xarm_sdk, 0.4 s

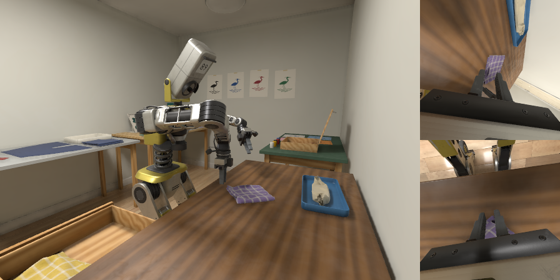R 275 26 839, 0 0 -100, -8 100 0, 20. L 330 268 949, 48 -59 -66, 41 -51 76, 24. Base. Camera 666 -860 1203, -46 87 -17, 89 46 0
right.set_servo_cartesian([274.8, 26.2, 839.1, -179.8, 0.0, -175.2])
right.set_gripper_position(151)
left.set_servo_cartesian([329.5, 267.9, 948.8, 131.0, 0.1, 39.1])
left.set_gripper_position(187)
base.move(0.0, 0.0, 0.0)

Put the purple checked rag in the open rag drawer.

right.set_servo_cartesian([277.3, 24.3, 847.6, -179.8, 0.0, -173.8])
base.move(-0.1, 0.0, 0.0)
